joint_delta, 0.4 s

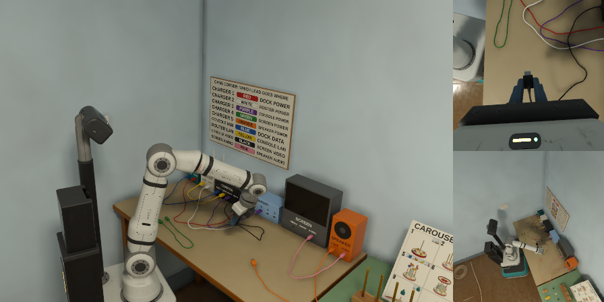R joints 17 7 107 21 82 -133, 451 -34 142, -14 41 -90, 94 35 1, 20. Torso joints 282. Base. Camera -265 -1194 970, 46 81 -36, 87 -49 3

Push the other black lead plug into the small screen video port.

R505533470567391744490 B500500500
